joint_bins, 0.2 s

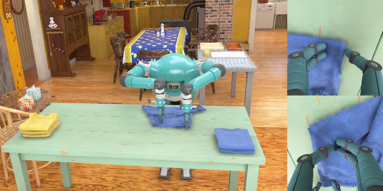R joints 115 45 -68 84 89 -95 -116, 569 -60 820, 0 0 -100, -100 1 0, 6, tips 0 -12 144, 12 11 146, -12 11 146. L joints 130 48 -99 72 -70 79 49, 611 110 806, -3 1 -100, 100 0 -3, 40, tips 0 29 145, 12 -28 147, -12 -28 147. Torso joints 325. Base. Camera 2356 140 1661, -92 -16 -35, -15 99 -4

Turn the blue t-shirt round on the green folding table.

131 130 126 124 131 128 124 46 128 126 128 128 130 128 128 129 128 128 128 128 128 128 128 128 81 128 128 128 128 128 128 128 128 128 127 128 128 128
